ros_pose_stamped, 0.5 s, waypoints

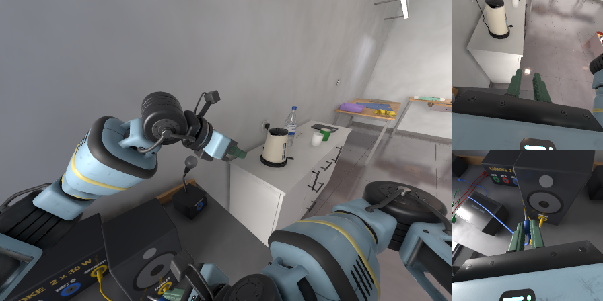R 304 109 979, 28 71 -65, 94 -34 3, 13. L 549 -32 1167, 47 -66 -58, -82 -58 0, 24. Base. Camera 194 -2 1363, 88 0 -48, 0 -100 0
right_pose: {position: {x: 0.3041, y: 0.1093, z: 0.9792}, orientation: {x: -0.740, y: -0.525, z: -0.350, w: 0.232}}
right_gripper: {position: 0.0133}
left_pose: {position: {x: 0.5491, y: -0.0319, z: 1.1667}, orientation: {x: 0.789, y: -0.409, z: 0.407, w: 0.208}}
left_gripper: {position: 0.0240}
base: {forward: 0.0000, left: 0.0000, turn_left: 0.000}

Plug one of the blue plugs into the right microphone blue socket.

right_pose: {position: {x: 0.3041, y: 0.1105, z: 0.9791}, orientation: {x: -0.740, y: -0.526, z: -0.350, w: 0.231}}
right_gripper: {position: 0.0011}
left_pose: {position: {x: 0.5489, y: -0.0305, z: 1.1668}, orientation: {x: 0.789, y: -0.409, z: 0.408, w: 0.209}}
base: {forward: 0.0001, left: -0.0021, turn_left: -0.009}
